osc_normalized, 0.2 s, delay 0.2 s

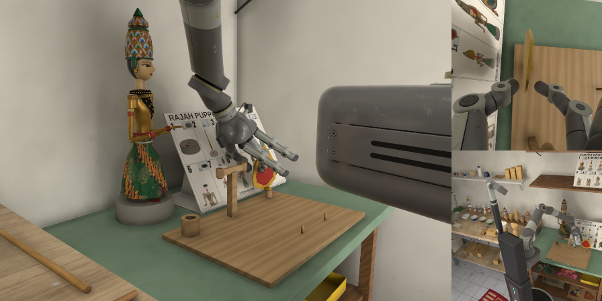R 710 -199 118, 4 -54 -84, -96 -24 11, 23, tips 0 -24 176, 30 124 158, 0 22 178, -30 125 156. Base. Camera -54 386 347, 83 -53 -19, -54 -84 0

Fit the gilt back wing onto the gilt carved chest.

[0.001, -0.003, -0.003, 0.000, 0.000, 0.000, 0.70, 0.000, 0.014, 0.000, 0.000, 0.000, 0.000, 0.000, -0.009, 0.001, 0.000, 0.000, 0.000, 0.000, 0.000, 0.000]
